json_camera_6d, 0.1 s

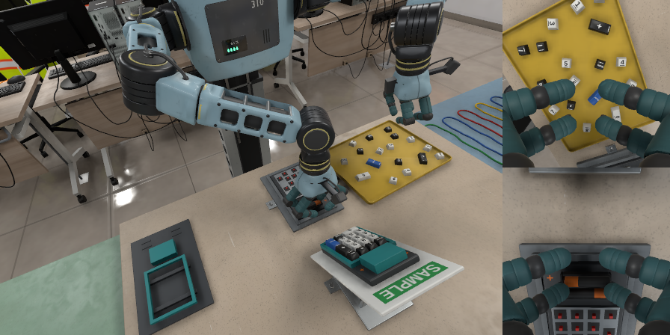R 153 101 597, 18 77 61, -91 37 -20, 20, tips 19 -19 107, 19 17 107, -19 24 109, -19 -23 109. L 372 -116 620, 30 66 69, 2 72 -70, 17, tips 19 17 109, 19 -16 109, -19 -16 109, -19 16 109. Base. Camera 543, -13 -69 -72
{"right": {"position": [0.153, 0.101, 0.597], "rotation": [0.379, 0.521, -0.765, -0.908, 0.370, -0.197], "gripper": 0.020, "thumb": [0.019, -0.019, 0.107], "index": [0.019, 0.017, 0.107], "middle": [-0.019, 0.024, 0.109], "ring": [-0.019, -0.023, 0.109]}, "left": {"position": [0.372, -0.116, 0.620], "rotation": [0.953, -0.224, -0.203, 0.021, 0.718, -0.696], "gripper": 0.017, "thumb": [0.019, 0.017, 0.109], "index": [0.019, -0.016, 0.109], "middle": [-0.019, -0.016, 0.109], "ring": [-0.019, 0.016, 0.109]}, "base": [0.000, 0.000, 0.000]}

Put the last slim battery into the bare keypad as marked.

{"right": {"position": [0.152, 0.100, 0.595], "rotation": [0.379, 0.521, -0.765, -0.908, 0.371, -0.198], "gripper": 0.038, "thumb": [0.019, -0.029, 0.114], "index": [0.019, 0.029, 0.115], "middle": [-0.019, 0.030, 0.114], "ring": [-0.019, -0.029, 0.115]}, "left": {"position": [0.372, -0.116, 0.620], "rotation": [0.953, -0.225, -0.203, 0.021, 0.718, -0.696], "gripper": 0.017, "thumb": [0.019, 0.017, 0.109], "index": [0.019, -0.017, 0.109], "middle": [-0.019, -0.017, 0.109], "ring": [-0.019, 0.016, 0.109]}, "base": [0.000, 0.000, -0.001]}
